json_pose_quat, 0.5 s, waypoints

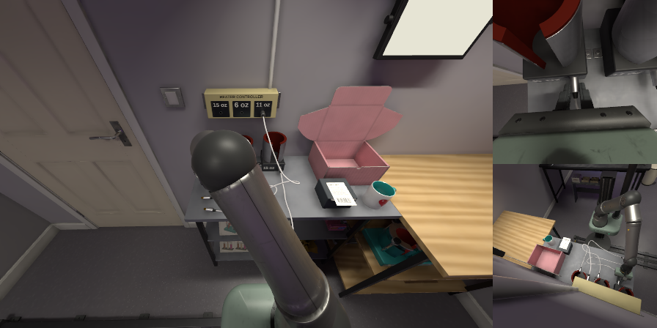R 594 285 887, 52 0 -86, 0 -100 0, 16. Base. Head -1 43. Camera 16 149 1470, 73 -1 -68, -1 -100 0
{"arm": {"position": [0.594, 0.285, 0.887], "rotation": [0.001, 0.964, 0.001, 0.268], "gripper": 0.016}, "base": [0.000, 0.000, 0.000], "head": [-0.015, 0.750]}

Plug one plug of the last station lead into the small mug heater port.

{"arm": {"position": [0.592, 0.285, 0.887], "rotation": [-0.001, 0.964, 0.004, 0.267], "gripper": 0.030}, "base": [0.000, 0.001, 0.000], "head": [-0.017, 0.751]}
